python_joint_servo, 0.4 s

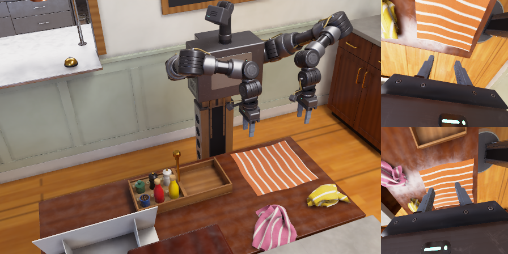R joints 120 9 -108 106 -70 25 96, 471 -64 254, 0 0 -100, -100 0 0, 50. L joints 129 27 -122 116 -63 25 85, 472 210 254, -1 0 -100, -100 0 1, 50. Torso joints 764. Base. Camera 1743 -710 1272, -78 24 -57, 32 95 -4
right.servo_j([2.100, 0.158, -1.878, 1.847, -1.218, 0.441, 1.683])
right.gripper.move(0.050)
left.servo_j([2.243, 0.473, -2.135, 2.029, -1.104, 0.438, 1.489])
left.gripper.move(0.050)
torso.move(0.764)
base.move(0.000, 0.000, 0.000)

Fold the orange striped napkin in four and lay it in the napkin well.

right.servo_j([1.945, 0.142, -1.939, 1.871, -1.168, 0.261, 1.710])
left.servo_j([2.081, 0.460, -2.187, 2.055, -1.034, 0.243, 1.518])
torso.move(0.763)
